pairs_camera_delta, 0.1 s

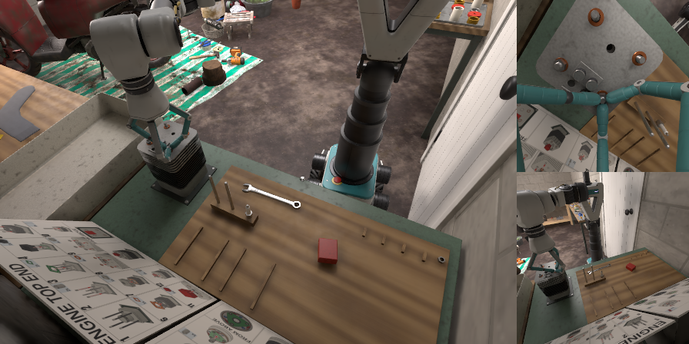R -217 -40 710, 7 63 78, 95 21 -25, 7, tips 0 -10 165, 10 6 167, -8 4 167. Base. Camera 662, -7 -62 -78

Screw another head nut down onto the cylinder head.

position x=+1 y=+1 z=+1 rotation rx=-1.3 ry=-11.4 rz=-14.4 grip=+4 thumb thumb_x=+0 thumb_y=-3 thumb_z=+0 index index_x=+2 index_y=+1 index_z=+0 middle middle_x=-3 middle_y=+1 middle_z=+0 | base forward=+0 left=+0 turn_left=+0.0
